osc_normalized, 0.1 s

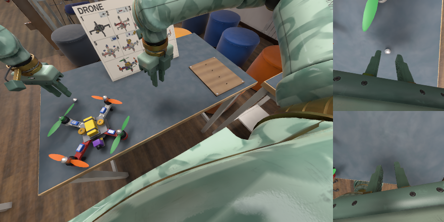R 440 -154 122, 0 1 -100, 35 -93 -1, 26. L 608 205 74, -1 0 -100, 49 87 -1, 33. Base. Head -29 60. Camera 150 -32 434, 44 -24 -87, -48 -88 0

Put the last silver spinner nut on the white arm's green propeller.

[0.000, 0.000, 0.000, 0.000, 0.000, 0.000, 0.53, 0.011, -0.004, -0.017, -0.001, 0.002, 0.025, 0.40, 0.000, 0.000, 0.000, 0.000, 0.000]
